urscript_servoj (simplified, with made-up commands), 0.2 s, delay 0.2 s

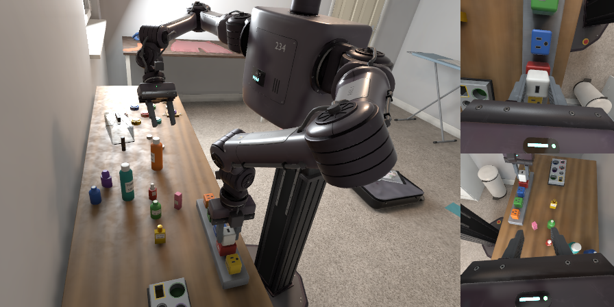R joints 77 93 -86 131 -53 26 -138, 345 -199 1070, 4 68 -73, 100 0 5, 48. L joints 89 38 -126 124 -58 -20 -113, 299 146 884, 0 0 -100, -97 23 0, 35. Torso joints 824. Base. Camera 635 584 1480, -49 -70 -52, -85 52 11
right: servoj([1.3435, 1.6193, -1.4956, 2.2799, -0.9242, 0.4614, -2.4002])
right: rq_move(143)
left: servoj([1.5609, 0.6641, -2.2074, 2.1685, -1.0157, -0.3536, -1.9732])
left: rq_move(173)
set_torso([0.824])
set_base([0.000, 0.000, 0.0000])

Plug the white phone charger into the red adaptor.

right: servoj([1.3520, 1.6199, -1.4866, 2.2826, -0.9339, 0.4690, -2.3906])
left: servoj([1.5360, 0.6827, -2.1767, 2.1722, -1.0420, -0.3648, -1.9764])
left: rq_move(195)
set_torso([0.819])
set_base([0.000, 0.000, -0.0003])
